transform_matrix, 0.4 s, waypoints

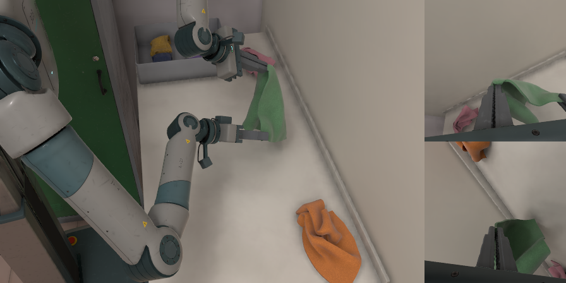R 631 -119 175, 90 6 -44, -33 75 -58, 4. L 659 -13 337, 78 16 -60, -19 -86 -47, 2. Base. Camera 258 -855 1029, 20 65 -73, 95 -30 -1
right matrix: -0.298 -0.330 0.896 0.631 -0.661 0.749 0.056 -0.119 -0.689 -0.575 -0.441 0.175; gripper: 0.004
left matrix: 0.594 -0.186 0.783 0.659 -0.481 -0.862 0.160 -0.013 0.646 -0.471 -0.601 0.337; gripper: 0.002
base: 0.000 0.000 0.000

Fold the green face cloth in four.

right matrix: -0.190 -0.399 0.897 0.625 -0.801 0.591 0.093 -0.139 -0.568 -0.701 -0.432 0.188; gripper: 0.007
left matrix: 0.449 -0.423 0.787 0.648 -0.748 -0.659 0.072 -0.009 0.488 -0.621 -0.613 0.336; gripper: 0.000
base: 0.000 0.000 0.001
